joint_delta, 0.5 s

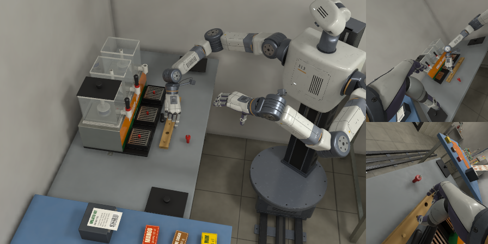R joints 5 71 -11 90 99 -57 -62, 489 -468 75, 10 -7 -99, 60 80 0, 43, tips 15 8 124, 15 88 126, 6 43 74, -10 40 65, -22 39 59. L joints 84 7 -42 69 97 -82 -30, 573 -88 458, 0 -36 -93, 0 93 -36, 96, tips 15 12 123, 21 -106 124, 4 -106 125, -13 -107 122, -28 -104 102. Torso joints 620. Base. Camera 1476 496 1527, -50 -46 -73, -68 73 1

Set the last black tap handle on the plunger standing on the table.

R318530639437569603400504t500496500i500501500m500500500r500500500l500500501 B500500500
